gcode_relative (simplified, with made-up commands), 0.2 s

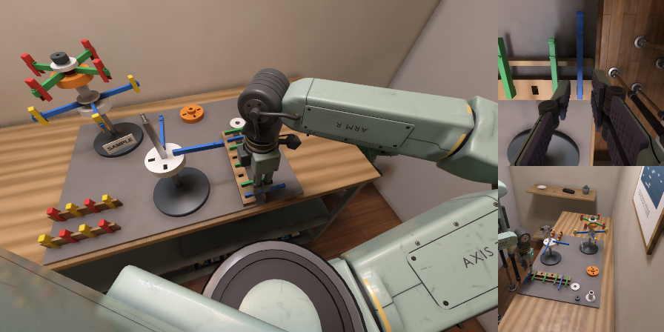R 493 90 97, 0 0 -100, -81 -59 0, 24. Base. Camera 225 24 538, 56 19 -81, 33 -95 0

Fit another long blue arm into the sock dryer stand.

G91 G1 X0.8 Y0.5 Z-9.2
